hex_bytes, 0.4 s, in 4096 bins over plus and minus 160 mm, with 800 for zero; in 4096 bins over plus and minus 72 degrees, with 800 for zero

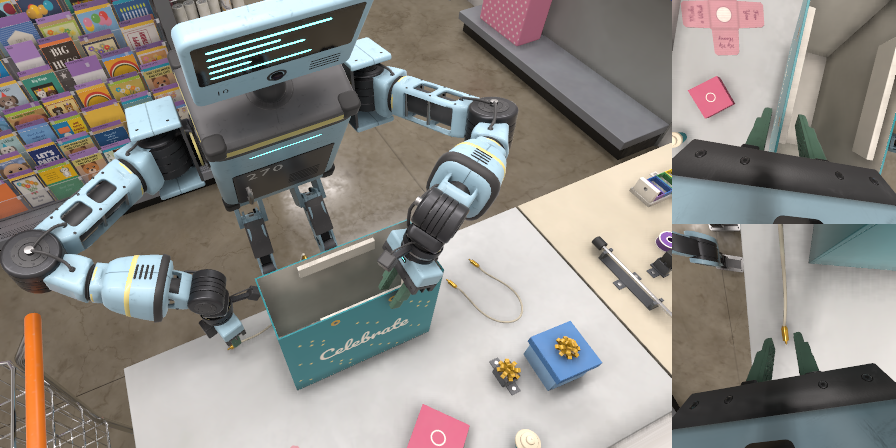R -298 994 443, 0 100 -1, 65 0 -76, 28. L 62 777 426, -35 92 -16, -41 1 91, 34. Base. Camera 1043, -4 79 61, 100 5 0

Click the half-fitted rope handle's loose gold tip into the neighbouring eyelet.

7FC8119877FF80E80FBFA800800800800800800B13800800800
